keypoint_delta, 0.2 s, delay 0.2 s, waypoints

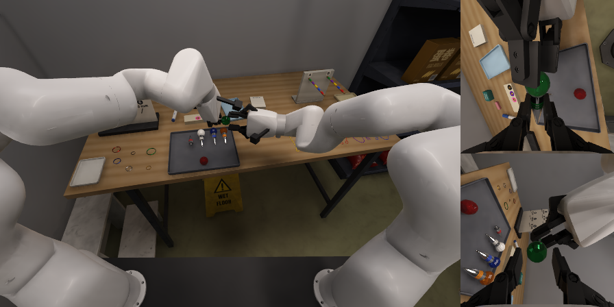R 16 464 568, -99 4 17, -2 -99 11, 47. L -52 450 573, 18 91 38, -13 40 -91, 19. Camera 644, 0 75 66, 100 0 0

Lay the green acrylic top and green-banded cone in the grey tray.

R559498492505497525496503472 L464522509496492521476509487
